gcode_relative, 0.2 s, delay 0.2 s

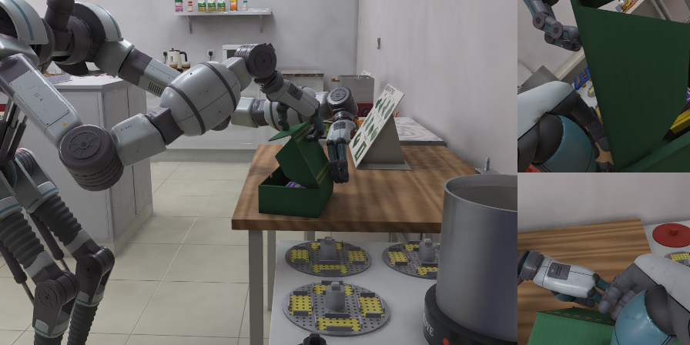R 821 43 257, -17 59 -79, 98 -1 -21, 53, tips 22 21 153, 30 94 155, 6 95 154. L 928 113 114, 16 -24 -96, -6 97 -25, 16, tips 22 -40 154, 30 -76 154, 6 -76 154. Base. Camera 1109 -1326 492, -27 93 -25, 96 28 -1

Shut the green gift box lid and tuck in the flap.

T1 G91 G1 X-3.9 Y0.4 Z-10.2 A-1.3 B-4.2 C0.5 S52.4
T2 G91 G1 X-0.3 Y-0.2 Z-0.2 A0.2 B0.0 C0.0 S16.3
